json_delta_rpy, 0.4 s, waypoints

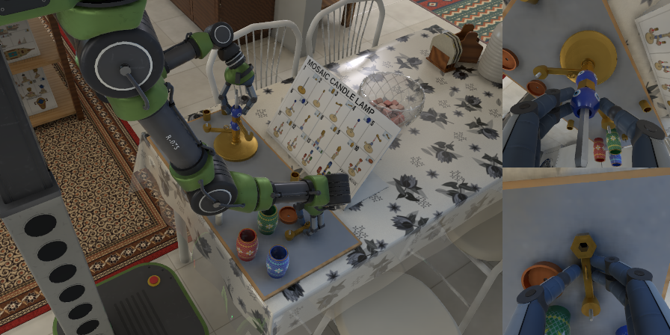R 517 -246 792, 0 1 -100, 3 -100 -1, 13, tips 0 -16 146, 12 14 147, -12 14 147. L 525 152 935, -18 -18 -97, 76 -65 -2, 30, tips 0 24 145, 12 -23 147, -12 -23 147. Base. Camera -96 -844 1892, 39 57 -72, 84 -54 3

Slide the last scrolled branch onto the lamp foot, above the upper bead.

{"right": {"position": {"x": -0.4, "y": -0.2, "z": -0.7}, "rotation": {"roll": -0.2, "pitch": 0.0, "yaw": -0.1}, "grip": 0.00, "thumb": {"thumb_x": 0.0, "thumb_y": 7.4, "thumb_z": -0.9}, "index": {"index_x": 0.0, "index_y": -5.9, "index_z": 0.0}, "middle": {"middle_x": 0.0, "middle_y": -5.9, "middle_z": 0.0}}, "left": {"position": {"x": 4.7, "y": 3.9, "z": 22.8}, "rotation": {"roll": 0.2, "pitch": 0.0, "yaw": 0.0}, "grip": 0.36, "thumb": {"thumb_x": 0.0, "thumb_y": 8.1, "thumb_z": -0.1}, "index": {"index_x": 0.0, "index_y": -8.3, "index_z": 0.0}, "middle": {"middle_x": 0.0, "middle_y": -8.3, "middle_z": 0.0}}}
